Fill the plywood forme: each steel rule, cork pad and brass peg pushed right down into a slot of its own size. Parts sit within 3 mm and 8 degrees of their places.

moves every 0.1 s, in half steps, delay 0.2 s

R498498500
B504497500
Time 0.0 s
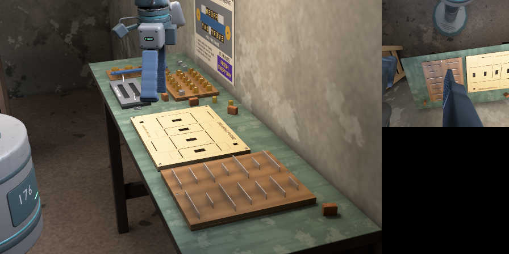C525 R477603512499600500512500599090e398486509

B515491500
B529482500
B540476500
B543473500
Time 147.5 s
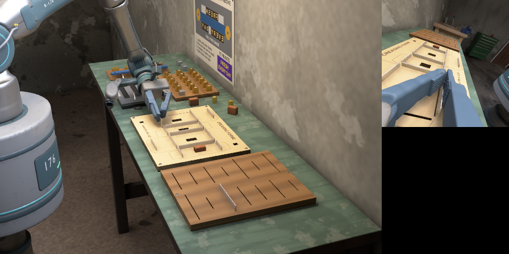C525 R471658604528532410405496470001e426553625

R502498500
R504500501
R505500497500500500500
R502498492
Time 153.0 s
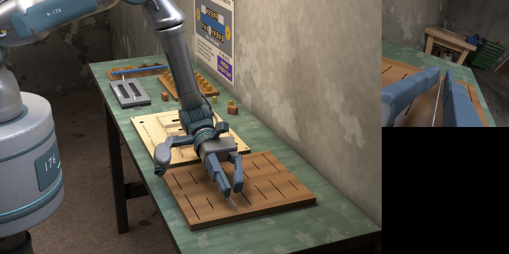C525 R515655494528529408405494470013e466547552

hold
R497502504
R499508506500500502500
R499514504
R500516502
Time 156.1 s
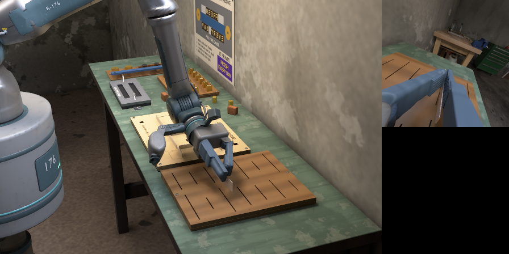C525 R513651507541530414411493456001e462541558

R469494632502454500500
R468494634502454500500
R468494634502452500500
R466496634502452500500
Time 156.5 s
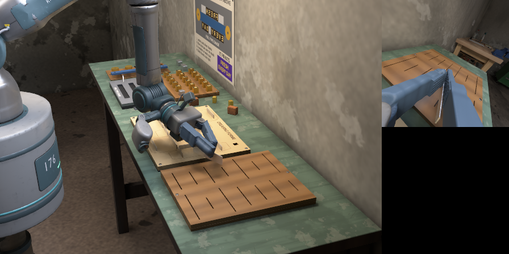C525 R507650535566531432430494429001e456536574

R466498634502452500500
R466500634502454500500
R466500636502454500500
R464500636502452500500
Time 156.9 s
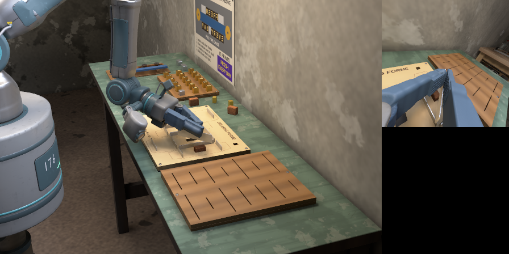C525 R501649563585532458457494410001e448534590

R463502638502452500500
R464504636502452500500
R463504638502452500500
R464504636502452500500
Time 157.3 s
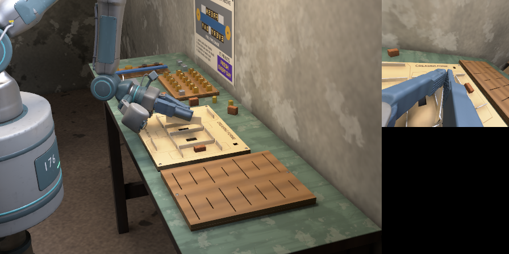C525 R494650592594532488489495401001e439534603

R466504624502456500500
R469506606502462500500
R478508571502472500500
R489512539502484500500
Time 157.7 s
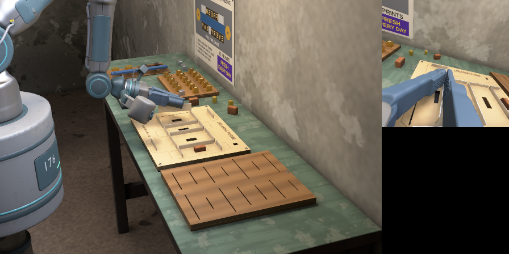C525 R486652621592533521523496403001e431536613

R495514513
R499514504500498500500
R498508500
hold
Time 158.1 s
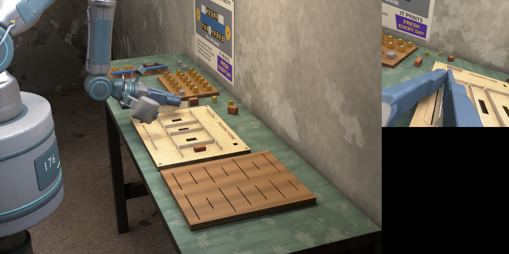C525 R485655626590533528530497405001e431539615

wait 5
R498496498
hold
hold
hold
R498500498
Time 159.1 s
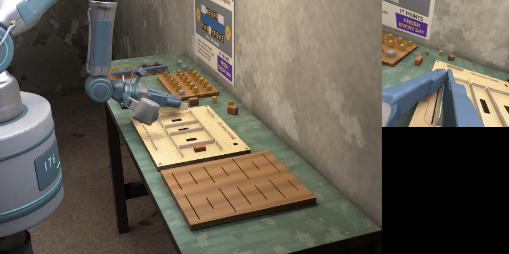C525 R485655626590533528530497405001e431540615

R498504498
R498508500
R496508499498498498500
R496508499
R498506500500500500500
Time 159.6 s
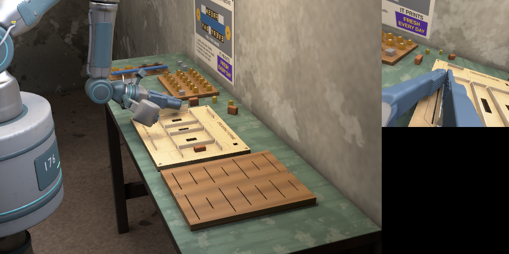C525 R485657626590533528531496405001e432542616

R498502502
R495500503
R495500503
R498500502
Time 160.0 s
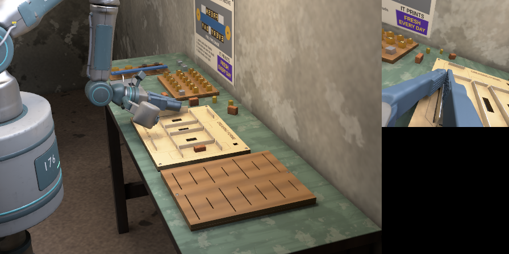C525 R485658627590532528531496405001e432543616

R504498501
R506500499
R501502496501500496500
R499504496501500494500
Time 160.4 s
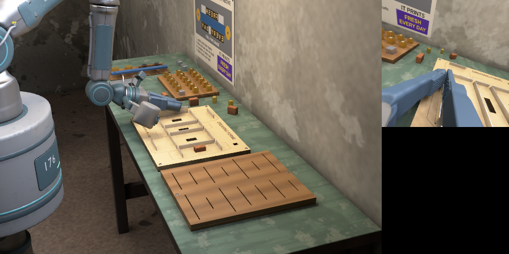C525 R485659627590533528531496405001e432543616

R496508497501500494500
R496504497503500496500
hold
R498498498500500498500
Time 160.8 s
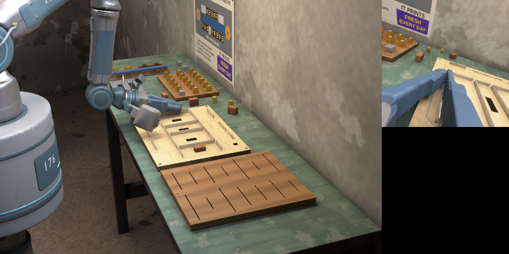C525 R485661627591530528531496405001e433547618

hold
hold
R498496498500500500510
R498496498500500500507
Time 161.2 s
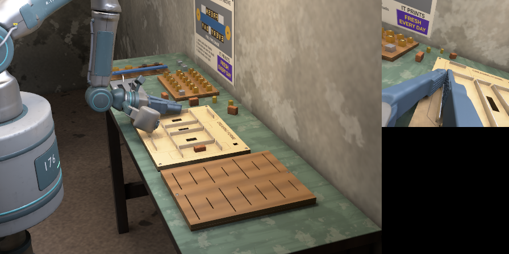C525 R485661627591529528531496405001e433548618

hold
hold
R498498498
hold
hold
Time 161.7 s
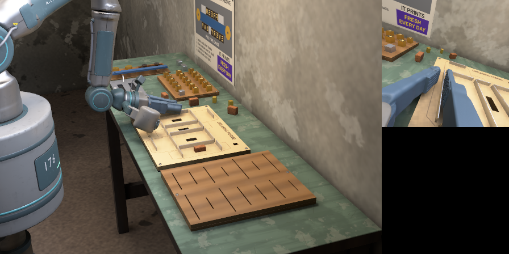C525 R485661627591529528531496405013e433548618

hold
R498486498
R499474496
R501468496
R508468500500502502512
R532472512498504508500
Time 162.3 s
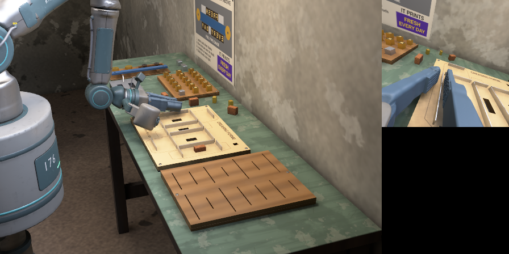C525 R485657627591529528531496405013e433544616

R559476523499508516500
R587480533498512522500
R606482543497514528500
R615486547496514532500
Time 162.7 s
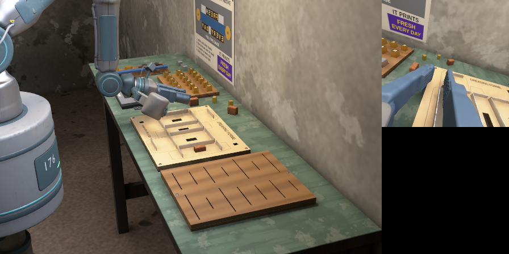C525 R494653630590536524527498404025e432536612

R615492547496514532500
R608498543497514528500
R592502538497512526500
R562506526499508518500
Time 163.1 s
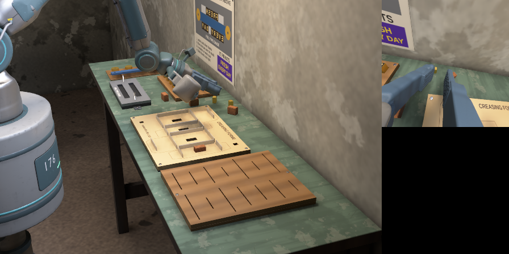C525 R519651639582555514517500401025e434529604

R532508514500504510500
R509514504
R502512500
R498510498
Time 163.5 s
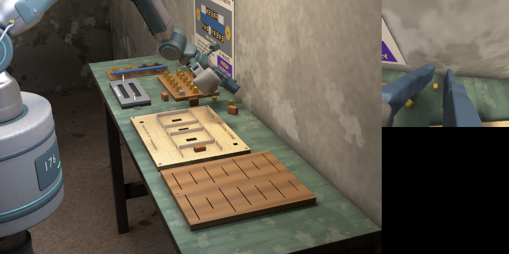C525 R531654645576564509511500401025e439534604

R496502497
hold
hold
R498500502500484500500
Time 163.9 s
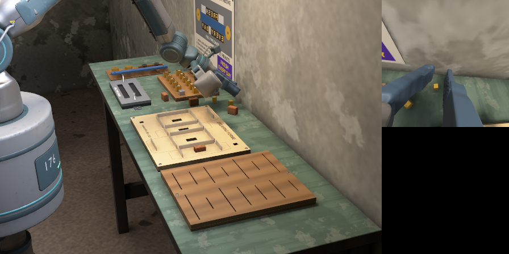C525 R531655645576564509511500401025e439536604

R499504506500468500500
R499504506500462500500
R497506506500464500500
R495514503500478500500
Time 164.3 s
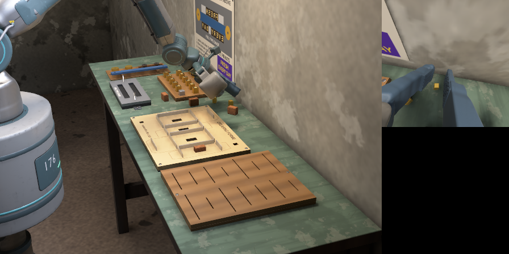C525 R531656646574564522529500404025e442535600

R496524499
R498528502500498500500
R498526502
R496518501
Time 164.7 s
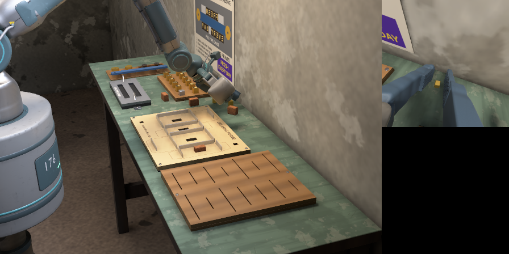C525 R531661647571564529538500408025e445538599

R495510503
hold
hold
R498496500
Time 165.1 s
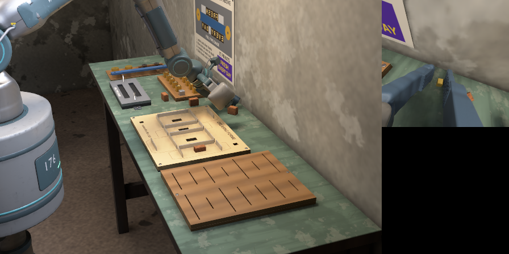C525 R531665647571564529538500408025e445541600

R496496499500500500475
hold
hold
hold
hold
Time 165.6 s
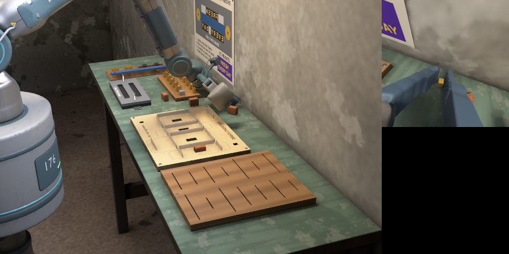C525 R531665648571565529538500408011e445540600

hold
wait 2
R498484498
R498468498
R498458498
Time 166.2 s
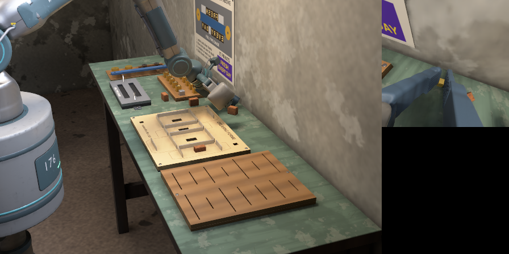C525 R531664648571565529538500408011e445540600

R497456495500502500500
R497466481500510500500
R497476461500522500500
R499484433500540500500
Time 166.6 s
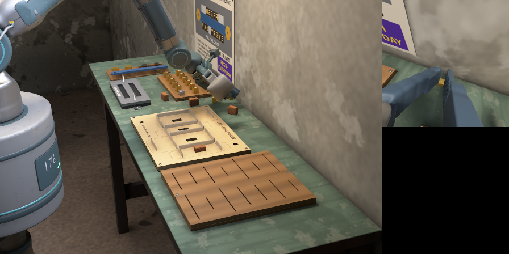C525 R531656646571565527536500407011e442534598

R497484410498554500500
R494486393498562502500
R493488387498566502500
R494490385496568501500
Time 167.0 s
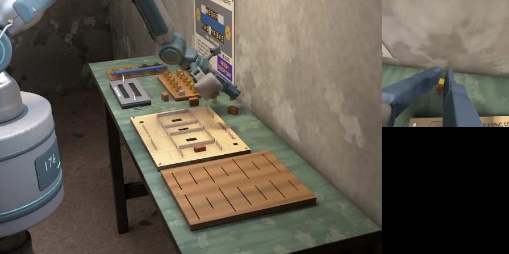C525 R530653629576565501502500400011e440530598

R492492384496568501500
R489494386498568502500
R489496386498568502500
R489498388498568502500
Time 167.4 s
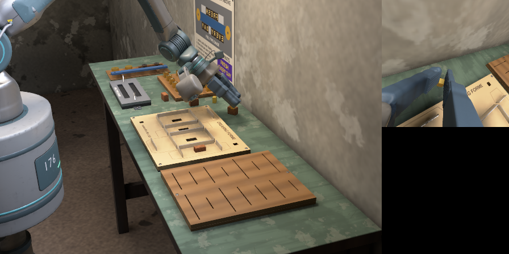C525 R528652606567565465456498410011e441531597

R487500388496568501500
R487502388496568501500
R486504391498566502500
R486506404498558500500
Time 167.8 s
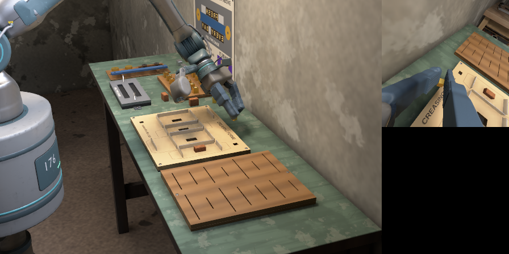C525 R526652583542565437419496442011e447536593

R488506422498548500500
R491508449498532500500
R495512473500516500500
R496516489
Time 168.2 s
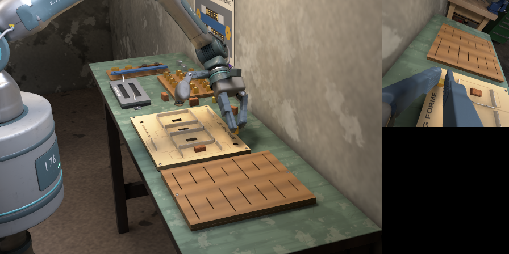C525 R524654568519564426404495471011e453541588

R497518495
R498512498
hold
hold
